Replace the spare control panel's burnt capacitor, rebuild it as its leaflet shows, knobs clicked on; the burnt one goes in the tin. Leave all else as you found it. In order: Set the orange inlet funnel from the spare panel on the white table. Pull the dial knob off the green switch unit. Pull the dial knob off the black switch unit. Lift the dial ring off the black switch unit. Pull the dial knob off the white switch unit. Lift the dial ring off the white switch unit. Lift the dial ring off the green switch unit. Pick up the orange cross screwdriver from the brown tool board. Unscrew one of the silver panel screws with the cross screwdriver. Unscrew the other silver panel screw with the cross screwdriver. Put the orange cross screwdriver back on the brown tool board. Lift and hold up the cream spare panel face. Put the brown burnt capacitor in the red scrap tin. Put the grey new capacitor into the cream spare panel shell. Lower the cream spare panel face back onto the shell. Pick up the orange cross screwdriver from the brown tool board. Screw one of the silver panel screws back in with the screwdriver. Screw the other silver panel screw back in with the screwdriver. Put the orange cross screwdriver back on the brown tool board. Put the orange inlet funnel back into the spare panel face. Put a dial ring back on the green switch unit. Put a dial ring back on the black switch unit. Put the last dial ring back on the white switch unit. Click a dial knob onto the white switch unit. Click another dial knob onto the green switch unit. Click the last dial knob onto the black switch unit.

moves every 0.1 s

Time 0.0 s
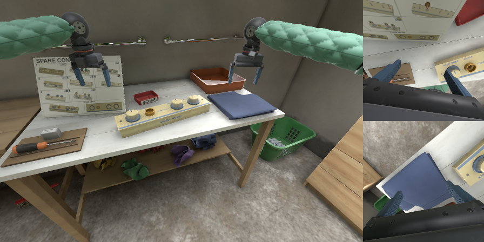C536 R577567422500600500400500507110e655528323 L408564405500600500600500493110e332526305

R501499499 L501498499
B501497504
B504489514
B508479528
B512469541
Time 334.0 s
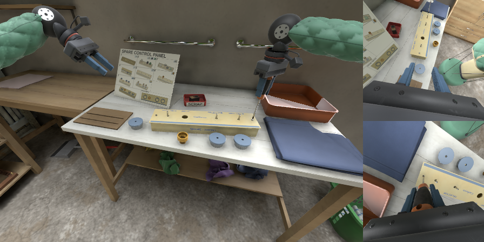C536 R583564385500600500417500444033e675525298 L434543393571571494492500400044e325550301

R502498500500444500500
R502499500500445500500e498508507
R502500500500444500500
R502501500500454500500
R501504500500474500500
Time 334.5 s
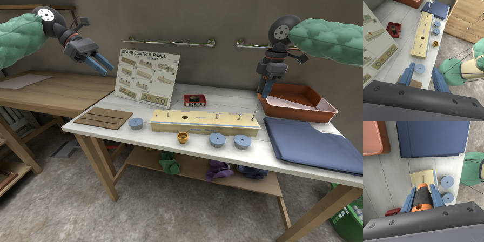C536 R584565385500600500501500400033e675529300 L434544393571571494492500400044e325550301

R501505499500501500500e498501503
R500503498501529500500e498496501
R500502498501548500500
R500502498500555500500e497496503
R500502498500557500500
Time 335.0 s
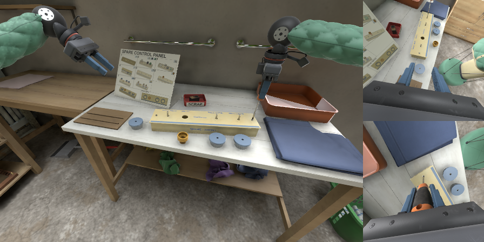C536 R584566385500600500451500413033e675527299 L434543393571571494492500400044e325550301

R500502498500558500500e497494502
R500502499500557500500
R500502499500556500500e497494502
R500502499500558500500
R500502499501558500500e496493503
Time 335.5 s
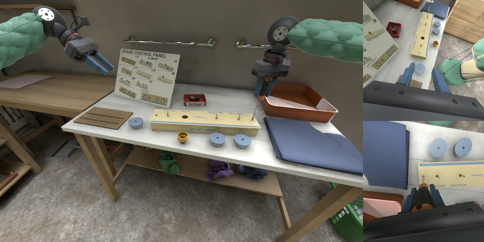C536 R583566385500600500400500500033e675523298 L434543393571571494492500400044e325550301

R500502499500549500500
R500502500500529500500
hold
hold
hold
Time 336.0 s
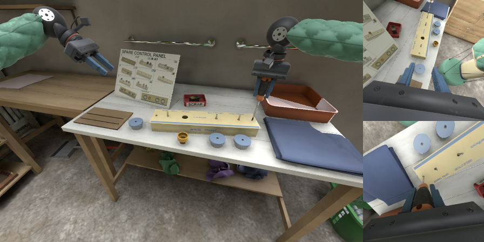C536 R583566385500600499409500542033e674522298 L434544393571571494492500400044e325550301

R501501498501496500500
R501499498501491500500
R501495498500491500500
R501491499500494500500
R500488499500497500500
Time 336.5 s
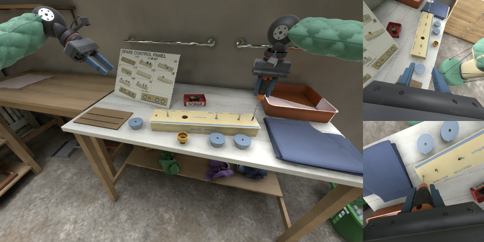C536 R583564385500600500405500531033e674522298 L434544393570571494492500400044e325550301

R500487498e496494503
R501491498
hold
hold
hold
hold
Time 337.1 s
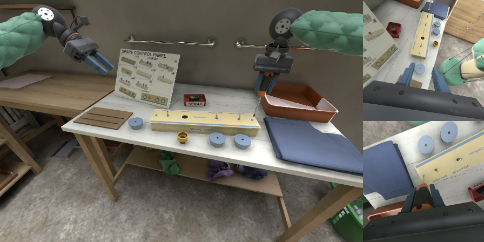C536 R583561384500600500405500530033e674520298 L434543393571571494492500400044e325550301

R495484499
R489472499501498501500
R483476499501489505500
R480488500502479509500e496505509
R471496500504472512500e496510511
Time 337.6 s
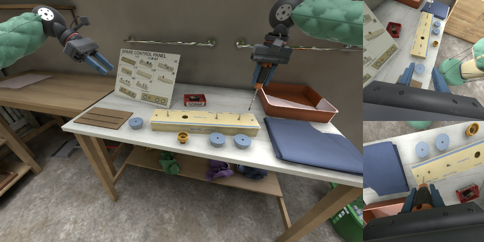C536 R576553385493600501401493514033e672518300 L434543393571571494492500400044e325550301

R463498500505469514500e494513515
R458498500507468514500e492515518
R458498500509468514500e492517518
R458498499511468514500e492519518
R459497500512469514500e491521519 L504498498
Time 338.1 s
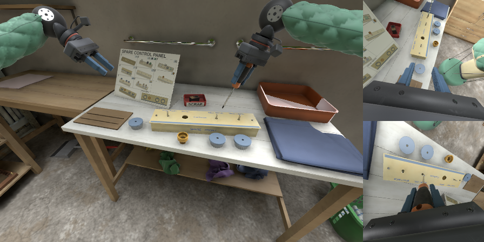C536 R554553385468595503415472455033e669525307 L434544392571571494492500400044e325550301

R458496500514469514500e491522519 L520498497
R458497500516470514500e490522519 L538498496
R459497500518472514500e489523519 L551497495
R458497499519472514500e488526520 L557496494
R460496499519474513500e488526519 L559496493
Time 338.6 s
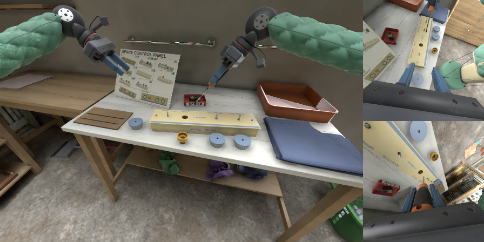C536 R531552385444582505460477411033e665536315 L453543391570571494492500400044e331549310

R462496500520476512500e486524519 L560497493
R469496499517481510500 L559497493e528494535
R477497499513487508500 L558497494e529493534
R487497499508493505500 L560496493e532493535
L558497494e535494535
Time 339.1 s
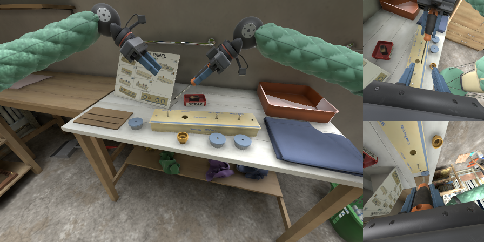C536 R516551386430571505491499400033e660544321 L485542388570571494492500400044e345544328

L553497494
L542497495
L524497496
R500498498 L507498498
hold
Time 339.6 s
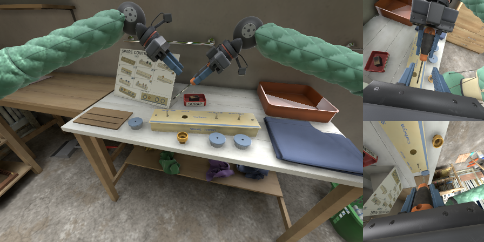C536 R516550385429571506492499400033e660544321 L503542386570571494492500400044e356541337

hold
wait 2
R500499499
hold
L499499499
hold
